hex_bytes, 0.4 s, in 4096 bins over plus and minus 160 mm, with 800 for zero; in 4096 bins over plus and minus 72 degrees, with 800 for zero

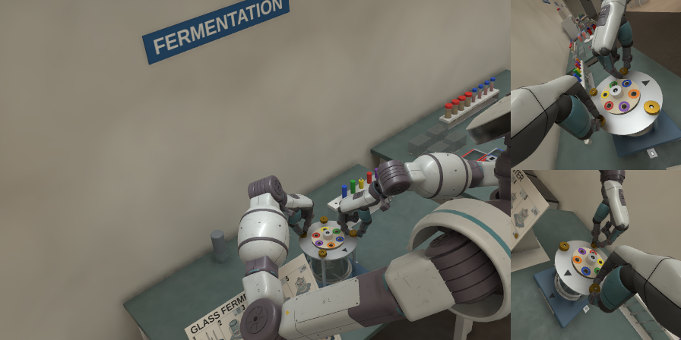R 184 1170 1340, -1 100 0, -91 -1 42, 7, tips 22 39 152, 23 79 154, 9 54 83. L 16 1160 1360, 0 100 2, -71 1 -70, 0, tips 19 -49 150, 24 -73 152, 9 -56 79. Base. Camera 1378, -7 55 83, 99 12 0

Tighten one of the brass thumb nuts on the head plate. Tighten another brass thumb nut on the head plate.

8097F57F37FC7F99D7FFF7B669E8847BF96A88F80180181E8067F47D98037FB9D0ECA7F788481A7F079D80C80080D84E800800800
